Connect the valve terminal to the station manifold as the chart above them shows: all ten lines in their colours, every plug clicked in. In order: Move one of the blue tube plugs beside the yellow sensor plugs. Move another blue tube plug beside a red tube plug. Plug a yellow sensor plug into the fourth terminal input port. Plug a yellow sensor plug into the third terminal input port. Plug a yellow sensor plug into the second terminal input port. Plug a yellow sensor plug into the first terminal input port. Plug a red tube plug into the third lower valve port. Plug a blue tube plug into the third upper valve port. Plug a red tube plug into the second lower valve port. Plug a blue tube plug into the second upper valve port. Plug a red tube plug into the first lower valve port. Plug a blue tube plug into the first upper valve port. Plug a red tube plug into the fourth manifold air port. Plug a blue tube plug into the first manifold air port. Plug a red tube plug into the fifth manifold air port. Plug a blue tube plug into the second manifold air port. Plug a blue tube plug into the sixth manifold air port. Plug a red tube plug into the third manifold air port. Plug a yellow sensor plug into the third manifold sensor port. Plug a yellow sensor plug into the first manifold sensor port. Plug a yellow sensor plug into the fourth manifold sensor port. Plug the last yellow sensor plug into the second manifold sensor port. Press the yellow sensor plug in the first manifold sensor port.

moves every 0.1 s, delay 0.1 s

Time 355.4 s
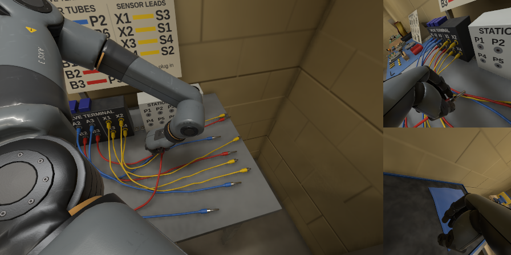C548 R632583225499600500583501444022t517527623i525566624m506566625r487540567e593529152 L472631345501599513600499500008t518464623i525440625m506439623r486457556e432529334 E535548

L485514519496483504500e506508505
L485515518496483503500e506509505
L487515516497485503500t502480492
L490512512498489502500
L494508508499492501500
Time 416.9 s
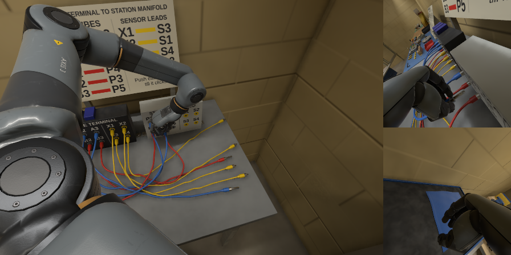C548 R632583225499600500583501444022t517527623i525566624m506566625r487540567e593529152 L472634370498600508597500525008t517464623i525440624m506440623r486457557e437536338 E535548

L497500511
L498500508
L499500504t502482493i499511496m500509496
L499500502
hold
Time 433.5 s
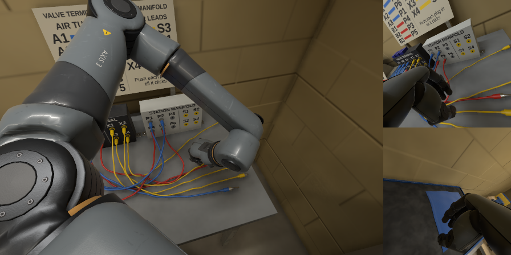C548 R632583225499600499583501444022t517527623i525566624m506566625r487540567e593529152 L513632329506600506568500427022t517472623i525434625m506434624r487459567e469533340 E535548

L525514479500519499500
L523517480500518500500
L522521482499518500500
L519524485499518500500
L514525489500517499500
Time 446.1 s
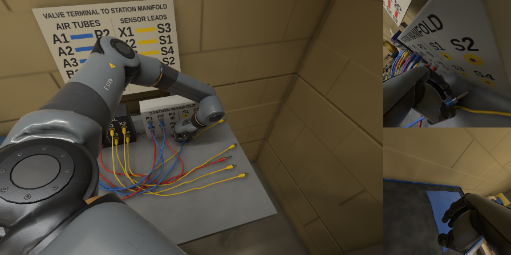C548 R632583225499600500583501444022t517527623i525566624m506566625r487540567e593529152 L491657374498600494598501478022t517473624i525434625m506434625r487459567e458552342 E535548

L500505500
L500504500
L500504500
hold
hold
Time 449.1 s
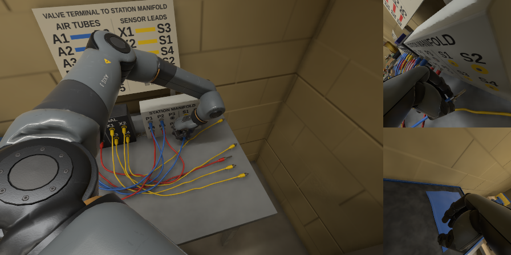C548 R632583225499600500583501444022t517527623i525566624m506566625r487540567e593529152 L491651373498600495598501481008t516465624i525440625m506441625r487458557e455548342 E535548

L502495486503488502500
L501494484504485502500
L499494482504484502500
L495496482504483502500
L492498483504484502500
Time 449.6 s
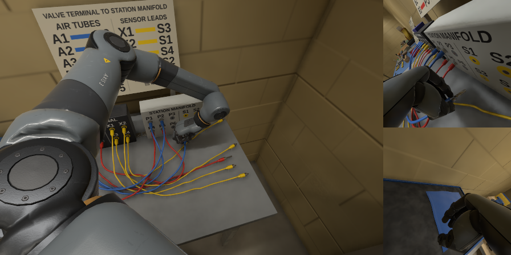C548 R632583225499600500583501444022t517527623i525566624m506566625r487540567e593529152 L491648365496600501600504506008t516465624i525440625m506441625r486457556e455548342 E535548

L490499487503485502500
L490501490503486502500e495500500
L491502494502489501500e496500500
L494502496501493501500e498500500
L496501498
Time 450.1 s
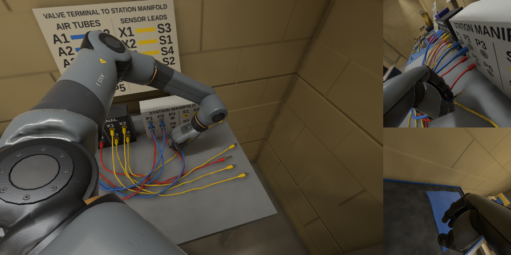C548 R632583225499600500583501444022t517527623i525566624m506566625r487540567e593529152 L487648360492600506595506530008t516465624i525440625m506441625r486457556e453549342 E535548

hold
hold
hold
L499500504
L498500508500501500500
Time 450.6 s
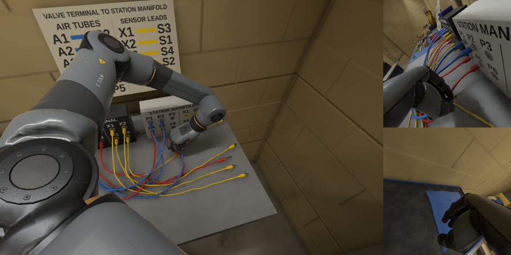C548 R632583225499600500583501444022t517527623i525566624m506566625r487540567e593529152 L486648360492599506595506531008t516465624i525440625m506441625r486457556e453549342 E535548

L496500514500503500500
L495501520499504500500
L494501524499504500500
L493500523499504500500
L494500520500503499500
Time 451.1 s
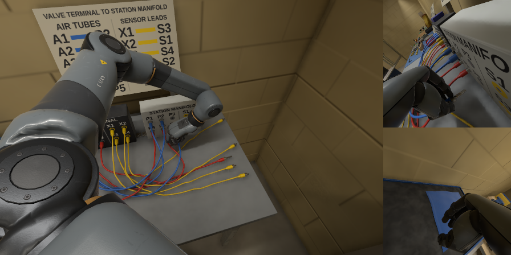C548 R632583225499600500583501444022t517527623i525566624m506566625r487540567e593529152 L483648369492600505596507526008t516465624i525440625m506441625r486457556e453549342 E535548

L496500516500502499500
L498500511
L499500507
L499500505
hold
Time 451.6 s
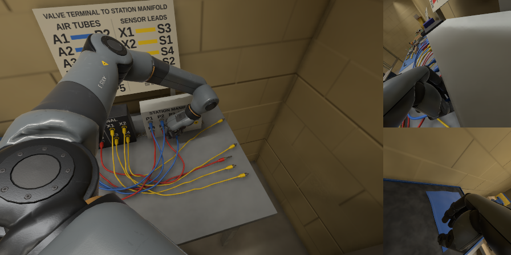C548 R632583225499600500583501444022t517527623i525566624m506566625r487540567e593529152 L482648376493600505597506524008t516465624i525440625m506441625r486457556e454550342 E535548

L500500501
hold
hold
L499500504t503478491i499513495m500510495r500500501
L498500507t502489496i500506498m500504498r500501505
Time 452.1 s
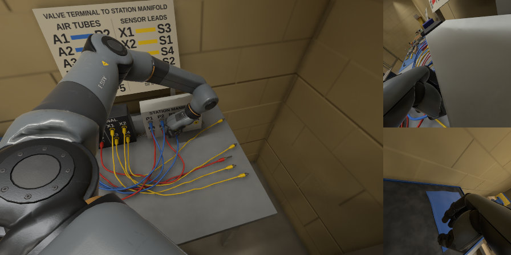C548 R632583225499600500583501444022t517527623i525566624m506566625r487540567e593529152 L482648377493600505597506524008t516465624i525440625m506441625r486457556e454550342 E535548

Lt501502499i500498499m500497499r500503507
Lt500507500i500495499m500495500r500501506
L501501497502497501500t500507500i501495499m500495500r500500506
L503502493504494502500t500506500i500496499m500495500r500500504
L503501493503495501500t500502500i500498500
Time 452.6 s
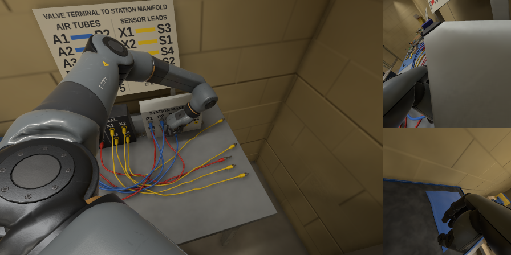C548 R632583225499600500583501444022t517527623i525566624m506566625r487540567e593529152 L482649377492599507596506527019t516471624i525435624m506436625r487459565e455551342 E535548

L501500496i500500501m500499500
Lt500499500m500501500
Li500501500
Lt500497500i500504499m500502500
Lt500495500i499507499m500505500
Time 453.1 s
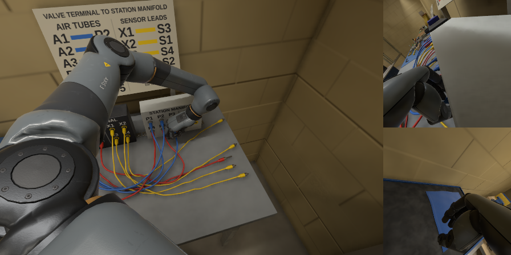C548 R632583225499600500583501444022t517527623i525566624m506566625r487540567e593529152 L482649376491599508595506530020t517472624i525435625m506434624r487460566e454551342 E535548

Li500505500
Lt500495500i500499500m500505500
Lt500496500m500505500
Lt500496500m500505500
Lt500499500i500501500m500501500
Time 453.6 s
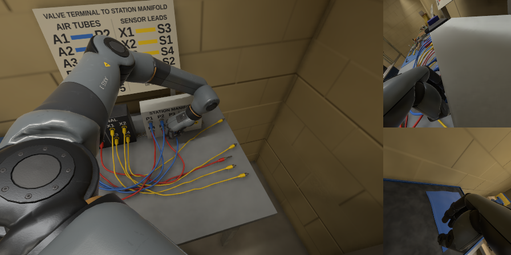C548 R632583225499600500583501444022t517527623i525566624m506566625r487540567e593529152 L482649376491599508595506530011t517466624i525437625m506441625r487460566e454551342 E535548

Lt501491497i499506499m500504498r500500499
Lt502482494i499511498m500509496r500500497
Lt503477491i499512496m500511494
Lr500500497
Li499511496m500511495r500500497
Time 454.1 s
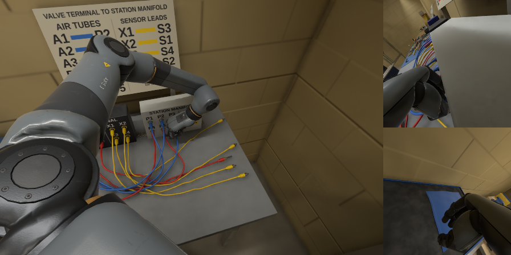C548 R632583225499600500583501444022t517527623i525566624m506566625r487540567e593529152 L482649376491599508595506530007t517464623i525439624m506442624r487460563e454551342 E535548

hold
Lr500500497
hold
Lr500499497
L500500501
L499500503
L498500506r500499498
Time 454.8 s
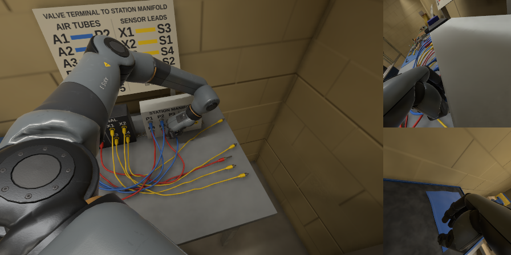C548 R632583225499600500583501444022t517527623i525566624m506566625r487540567e593529152 L482649376491599508595506530007t516464623i525439624m506442625r487459558e454551342 E535548

L498500509
L497500511
L497500512
L497500514
L496501515
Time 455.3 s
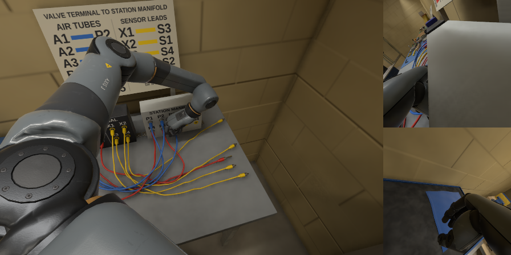C548 R632583225499600500583501444022t517527623i525566624m506566625r487540567e593530153 L481649380491599508595506530007t515463623i525439625m506441625r487458556e455552343 E535548

L497501514
L498501511
L498501508
L499501505
L499501503
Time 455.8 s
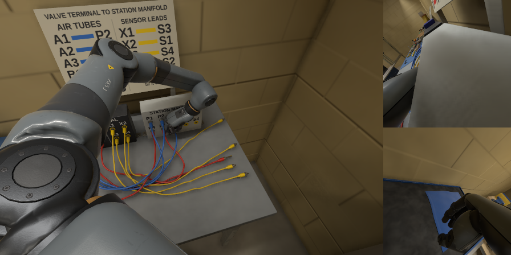C548 R632583225499600500583501444022t517527623i525566624m506566625r487540567e593530153 L481649382491599508595506530007t515463623i525439625m506441625r487458556e456552343 E535548

L500501500
L501501498
L501500498
hold
hold
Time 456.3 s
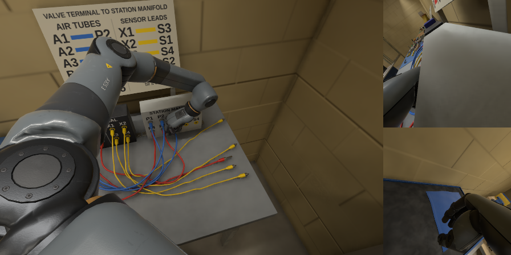C548 R632583225499600499583501444022t517527623i525566624m506566625r487540567e593529152 L481649381491599508595506530007t516463623i525439625m506441625r486458556e455551342 E535548

Lt503479492r500499500
Lt502486495i499507498m500507497r500500502
Lt501499498i500500499m500499498r500502506
Lt501508500i500496500m500493500r500501507
Lt501509501i500495500m500493500r500500507
L500500499t500510501i500496500m500493500r500501505
Lt500504500m500498500
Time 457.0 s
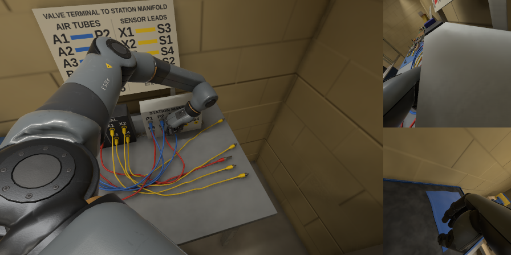C548 R632583225499600500583501444022t517527623i525566624m506566625r487540567e593529152 L481649380491599508595506530021t517472624i525434625m506434624r487459565e455551342 E535548

Lt500501500
hold
L500498499i500501500
L501496497
L502491494500501500500
L504486490500502500500
